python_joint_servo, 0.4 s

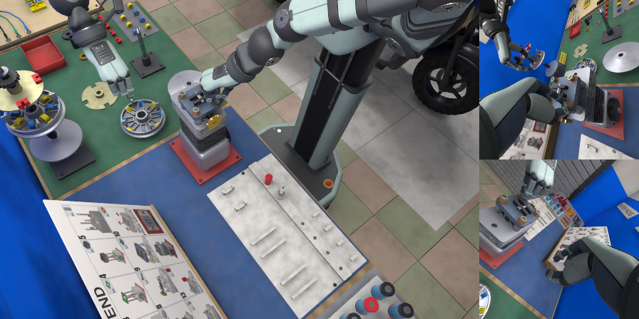R joints 116 12 37 51 2 -68 -85, 613 -80 293, -1 0 -100, 0 100 0, 10, tips 12 23 104, 13 56 105, 6 36 62, -9 34 55. L joints 144 17 40 124 21 3 -30, 447 31 259, 0 1 -100, -76 65 0, 1, tips 14 -29 104, 14 -49 105, 6 -38 53, -8 -36 47. Torso joints 825. Base. Camera 723 452 880, -31 -37 -88, -80 59 4
right.servo_j([2.031, 0.204, 0.645, 0.886, 0.035, -1.180, -1.481])
right.gripper.move(0.010)
right.move_thumb(0.012, 0.023, 0.104)
right.move_index(0.013, 0.056, 0.105)
right.move_middle(0.006, 0.036, 0.062)
right.move_ring(-0.009, 0.034, 0.055)
left.servo_j([2.517, 0.305, 0.704, 2.165, 0.358, 0.057, -0.518])
left.gripper.move(0.001)
left.move_thumb(0.014, -0.029, 0.104)
left.move_index(0.014, -0.049, 0.105)
left.move_middle(0.006, -0.038, 0.053)
left.move_ring(-0.008, -0.036, 0.047)
torso.move(0.825)
base.move(0.000, 0.000, 0.000)

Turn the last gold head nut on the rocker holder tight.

right.servo_j([2.036, 0.206, 0.644, 0.894, 0.036, -1.176, -1.481])
right.move_index(0.013, 0.055, 0.105)
left.servo_j([2.377, 0.368, 0.615, 1.871, 0.033, -0.566, -1.395])
left.gripper.move(0.000)
left.move_thumb(0.017, -0.056, 0.090)
left.move_index(0.019, -0.022, 0.090)
left.move_middle(0.006, -0.038, 0.052)
